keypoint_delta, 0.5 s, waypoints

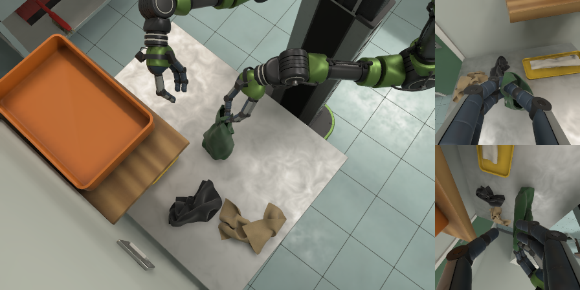R -121 984 447, 29 84 -47, 42 33 85, 28, tips 0 -23 145, 12 22 147, -12 22 147. L 29 1032 391, -52 62 -59, -63 18 75, 0, tips 0 3 146, 12 -4 147, -12 -4 147. Base. Camera 2141, 0 96 28, 100 0 0

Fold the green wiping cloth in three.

R457604550553461484570451488t500500500i500500500m500500500 L525441466509522520507514509t500473483i500520489m500522488 B500500500
